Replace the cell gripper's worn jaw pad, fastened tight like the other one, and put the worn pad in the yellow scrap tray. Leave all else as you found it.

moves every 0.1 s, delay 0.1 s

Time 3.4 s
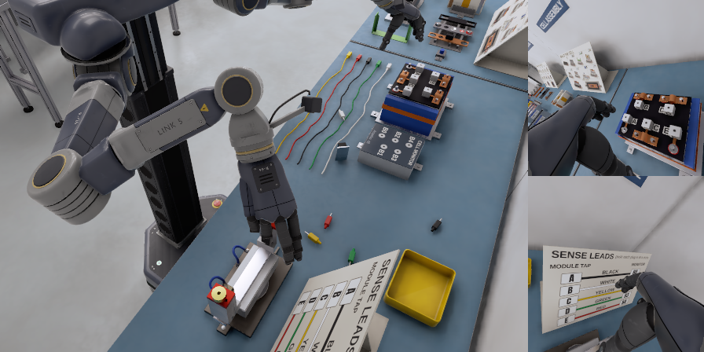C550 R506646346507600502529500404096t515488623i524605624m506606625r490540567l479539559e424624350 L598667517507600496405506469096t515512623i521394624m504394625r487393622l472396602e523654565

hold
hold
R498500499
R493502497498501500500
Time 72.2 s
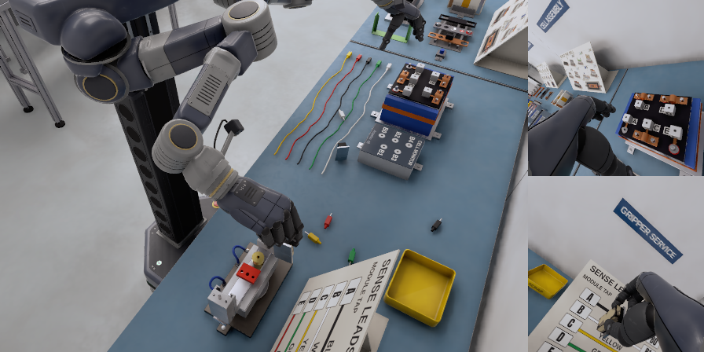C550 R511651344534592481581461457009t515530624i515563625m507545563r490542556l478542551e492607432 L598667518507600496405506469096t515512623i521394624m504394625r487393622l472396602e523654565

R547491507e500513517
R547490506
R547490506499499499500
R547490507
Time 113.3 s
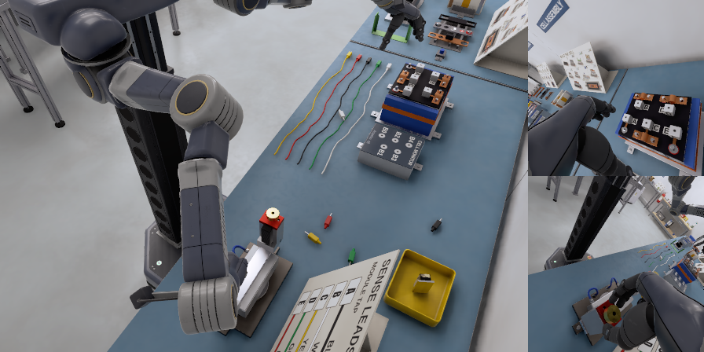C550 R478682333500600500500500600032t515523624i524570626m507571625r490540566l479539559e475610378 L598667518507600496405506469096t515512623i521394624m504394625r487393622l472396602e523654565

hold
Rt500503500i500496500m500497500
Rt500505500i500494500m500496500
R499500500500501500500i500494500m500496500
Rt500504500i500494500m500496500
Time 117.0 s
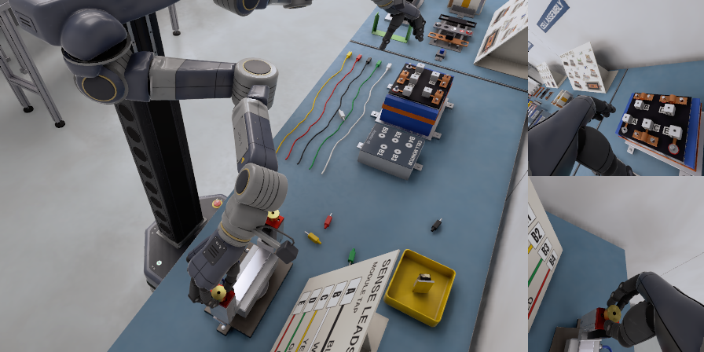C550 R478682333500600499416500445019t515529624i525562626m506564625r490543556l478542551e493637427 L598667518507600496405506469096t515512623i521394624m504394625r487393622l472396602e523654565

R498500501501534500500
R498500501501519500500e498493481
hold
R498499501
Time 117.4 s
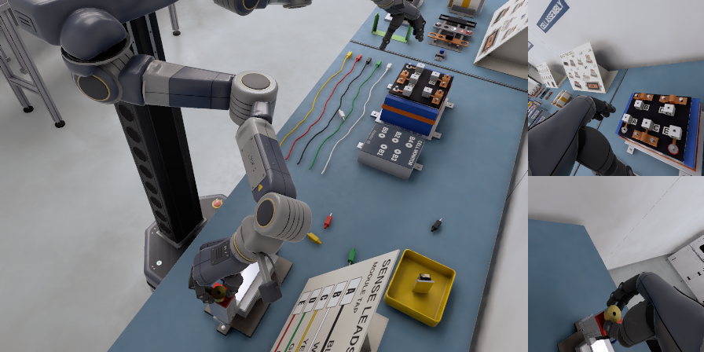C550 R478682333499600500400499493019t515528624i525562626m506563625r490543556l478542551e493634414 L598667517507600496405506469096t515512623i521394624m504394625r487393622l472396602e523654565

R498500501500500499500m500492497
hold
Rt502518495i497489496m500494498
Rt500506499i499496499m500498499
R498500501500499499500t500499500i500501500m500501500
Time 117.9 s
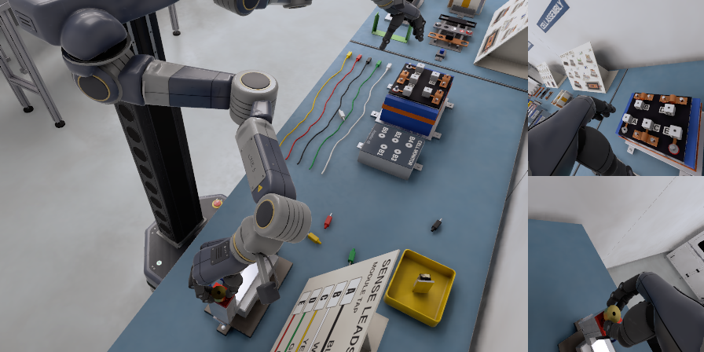C550 R478682333499600499400499494019t516528624i525562626m506563625r490543556l478542551e493634413 L598667518507600496405506469096t515512623i521394624m504394625r487393622l472396602e523654565

R499500501500498499500t500498500i500502500m500502500
R499500501501496500500t500498500i500504500m500503500
R499500500501487500500t500497500i500504500m500504500
R499500500500476499500t500495500i499509499m500505500r500498504l500499502e502503524
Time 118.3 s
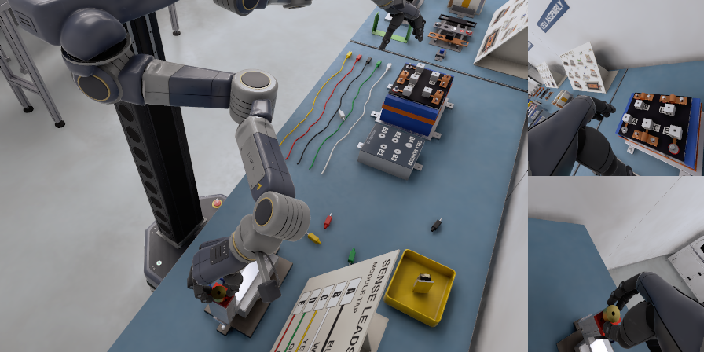C550 R477682333500600500401500488025t516525625i525565626m506566625r490543556l478542551e493634414 L598667518507600496405506469096t515512623i521394624m504394625r487393622l472396602e523654565

R499500500500462499500t500497499i499506499r500499504l501498505e502502536
R499500500500452500500t500500499i499503499r500498507l500499504e501498540
R498499500499450500500t500501500
R498499500499452500500i500499500r500500504l500500502e499481526
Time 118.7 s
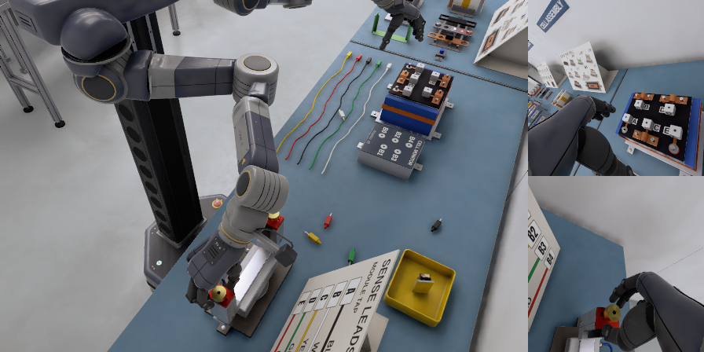C550 R478682333500600501426501433033t516522624i524571625m506570625r490541562l478540555e493634428 L598667518507600496405506469096t515512623i521394624m504394625r487393622l472396602e523654565

R498499499499458500500r500500502e501469515
R498500499499464500500r500500502
R499501500499466500500r500500502l500500502
R499499500499468500500e497461487
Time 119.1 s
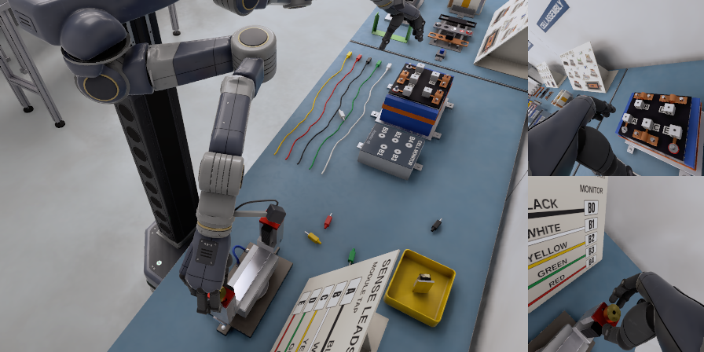C550 R478682333500600501479501402032t516523624i524571625m506570625r490540565l478540557e493623435 L598667518507600496405506469096t515512623i521394624m504394625r487393622l472396602e523654565

R497500500500469500500
R497500500500469500500l501500501
R498500500500468500500e499492476
R499499500500463500500l501499501
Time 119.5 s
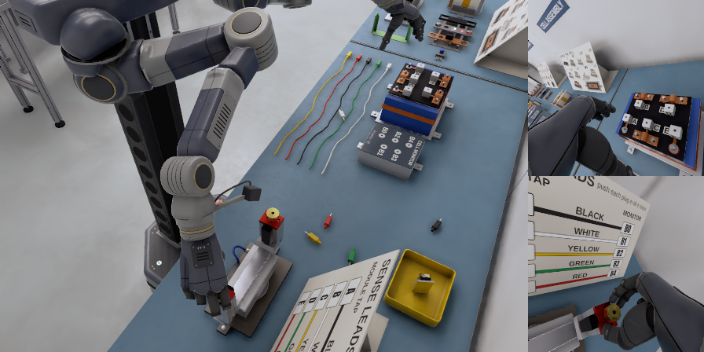C550 R477682333500600501527501404032t516523625i524571625m506570625r490541566l478540559e492610428 L598667518507600496405506469096t515512623i521394624m504394625r487393622l472396602e523654565

R499499499499456500500e497500459
R498500499499451500500
R498500500500448500500e489503447
R498500500501446500500
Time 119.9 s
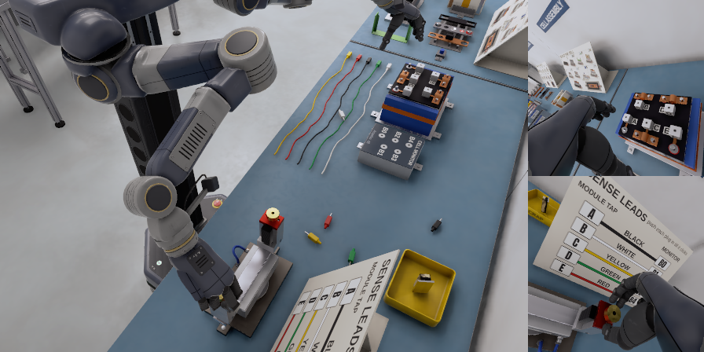C550 R478682333499600499582500442032t516523625i524571625m506570625r490541566l479539560e491610411 L598667518507600496405506469096t515512623i521394624m504394625r487393622l472396602e523654565

R498500500501446500500e484508453
R498501501501446500500
R498501501501446500500e483507465
R497501501501446501500e479491468
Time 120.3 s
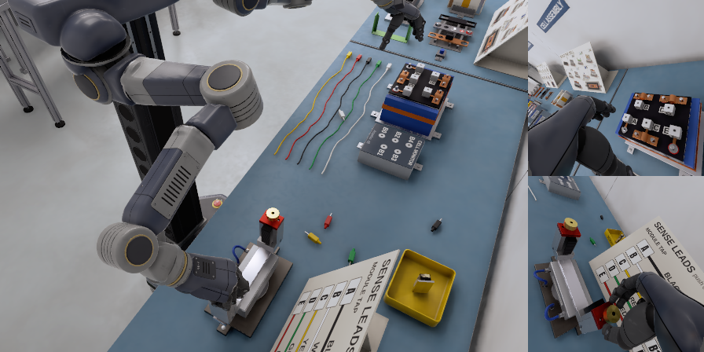C550 R478682333500600499598500521032t516523625i524571625m506570625r490541566l479539560e485613391 L598667518507600496405506469096t515512623i521394624m504394625r487393622l472396602e523654565

R498499501501446500500e479485474
R498499500500446500500e483493479
R499499500500447500500e488499485
R499499500500452500500e494504491
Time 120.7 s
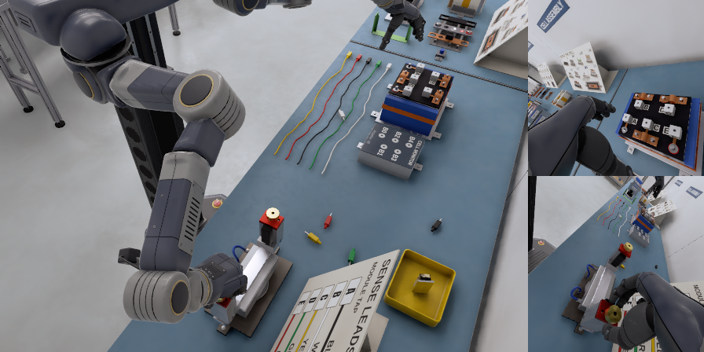C550 R477682333500600500550500587032t516523625i524571625m506570625r490541566l479539560e477609380 L598667518507600496405506469096t515512623i521394624m504394625r487393622l472396602e523654565

R499500500500460500500e498505496
R499500501500474500500e499501498
R499499501500489500500
hold
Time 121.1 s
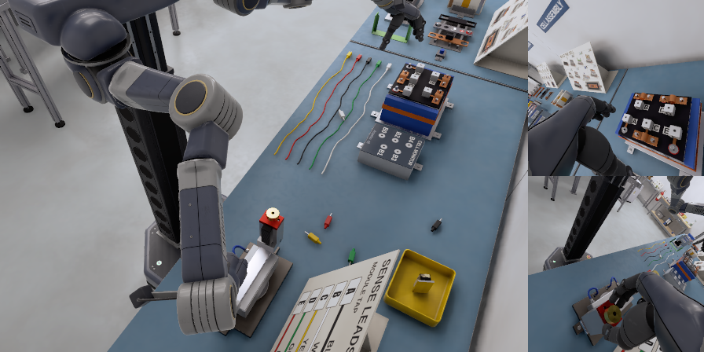C550 R478682333500600500500500600032t516523625i524571625m506570625r490541566l479539560e475610378 L598667518507600496405506469096t515512623i521394624m504394625r487393622l472396602e523654565

R498500500
Rt499501500
Rt499505500i500496500m500495500
R499500501500501500500
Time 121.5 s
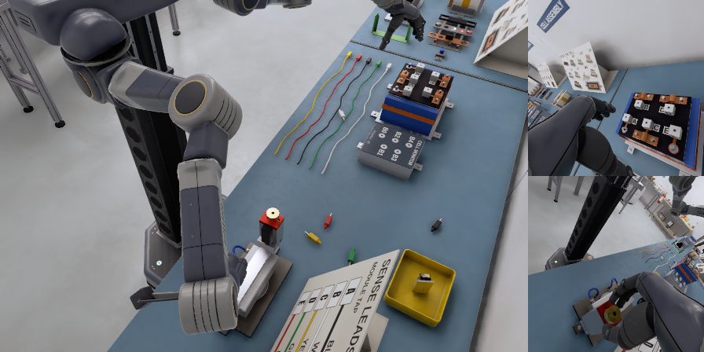C550 R477682333500600500500500600032t515523624i524570625m506570625r490541566l479539560e475610377 L598667518507600496405506469096t515512623i521394624m504394625r487393622l472396602e523654565

Rt500505500i500496500m500495500
Rt501500500i500496500m500495500
R498500500500501500500i500496500m500495500
Ri500496500m499500500
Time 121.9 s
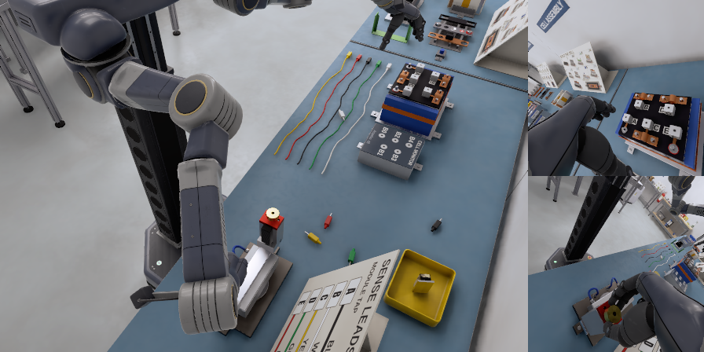C550 R478682333500600500501500600024t515526625i524565625m506565626r490541566l479539560e475610378 L598667518507600496405506469096t515512623i521394624m504394625r487393622l472396602e523654565

R499500500500501500500i500495500m500501499
Rt500503499i499500500m500498499
R498500500500505500500t501512497i499496498m500493498r500500498l500500499
R498500500500513500500t501518495i498493497m500490497r500500497l501500497
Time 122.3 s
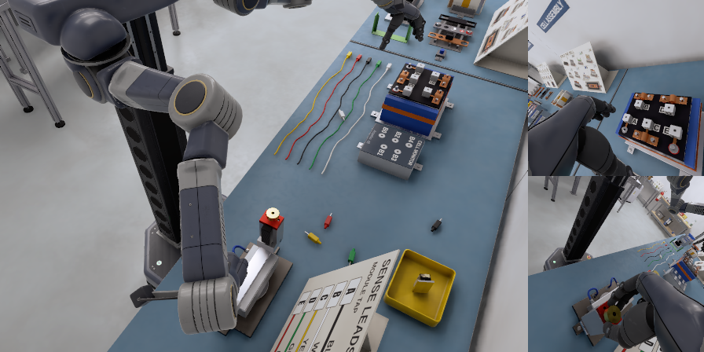C550 R478682333500600500503500600023t515526624i524564626m506564625r490541566l479539560e475610377 L598667518507600496405506469096t515512623i521394624m504394625r487393622l472396602e523654565

R499499500500526500500
R499499500500540499500r500500497l501501497e494485498
R498499500500547499500i499493498r500500497l501500497
R498499500500549500500t502517496e499480508
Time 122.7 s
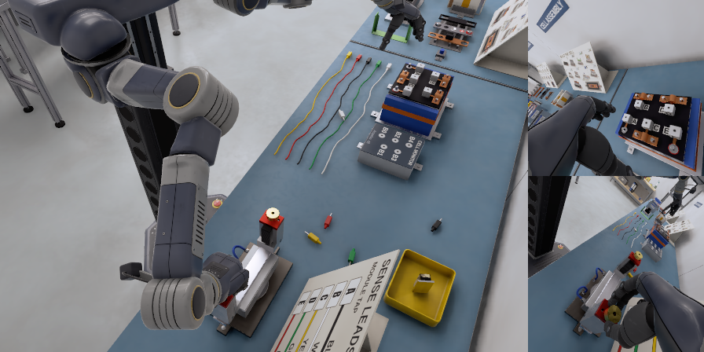C550 R478682333500600500549500587020t515528624i524563625m507563625r490540562l479539556e474606377 L598667518507600496405506469096t515512623i521394624m504394625r487393622l472396602e523654565

R498499500500549500500t503519495i499491498m499490496r500500497l500500498
R498500500500550500500t503521494i498490497m499488495l500500498e511490520
R498500501500550500500t503522493i498489497r500501497l500500498e520501527
R498499500499549500500i498489496l500501498
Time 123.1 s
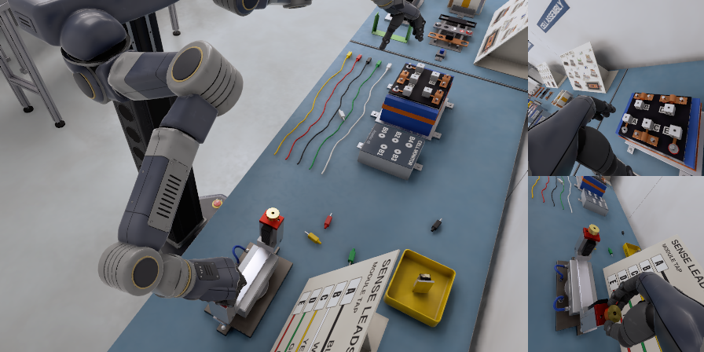C550 R478682333500600501596500529019t515529624i524563625m506564625r490540559l479539553e476599383 L598667518507600496405506469096t515512623i521394624m504394625r487393622l472396602e523654565

R498500500499549501500t503521493r500501498e520500536
R498500501500549500500r500501498e521504541
R498500500500549500500
R498500500500549501500r500501499l500501499e514498549
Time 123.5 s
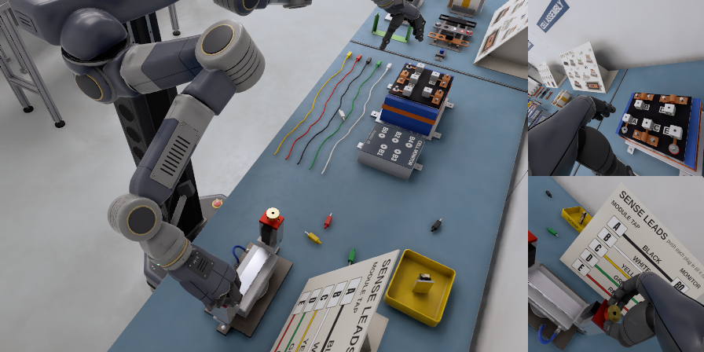C550 R478682333501600501589500454019t515529624i524563625m506564625r490541557l479540552e485599399 L598667518507600496405506469096t515512623i521394624m504394625r487393622l472396602e523654565

R498499501500547501500
R498500501500543500500e510509545
R498500501500539500500e509515540
R498500501500535501500e507520534
